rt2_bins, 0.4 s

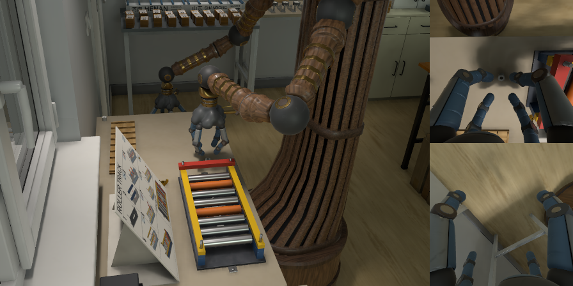R 417 -621 559, 0 0 -100, 0 100 0, 195, tips 0 -110 179, 109 0 179, 0 109 179, -109 0 179. L 464 115 850, 0 0 -100, -56 83 0, 56, tips 0 38 178, 38 0 179, 0 -38 179, -37 0 179. Base. Camera 992 1494 1753, -32 -80 -51, -93 35 3

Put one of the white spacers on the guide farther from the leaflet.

0 128 128 128 128 128 128 0 128 128 128 128 128 128 128 128 128 128 128 128 128 129 118 128 128 130 205 128 120 128 119 128 128 128 137 129 137 128 128 128 128 128
